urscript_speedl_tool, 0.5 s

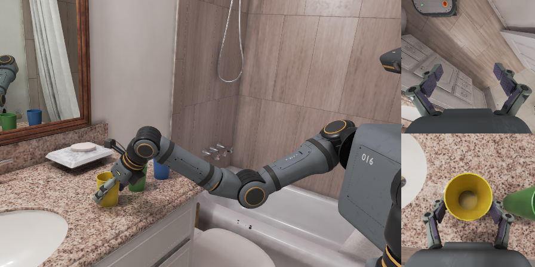R -229 449 800, -50 82 27, 47 0 88, 80. L 217 341 227, 0 100 0, 20 0 -98, 106. Camera 484, 2 29 96, 100 -8 0

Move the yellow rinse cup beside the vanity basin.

speedl(in_tool([0.010, -0.001, -0.115, 0.00, 0.00, 0.00]), a=5) # right
rq_move(61) # right
speedl(in_tool([0.000, 0.000, 0.000, 0.00, 0.00, 0.00]), a=5) # left
rq_move(0) # left
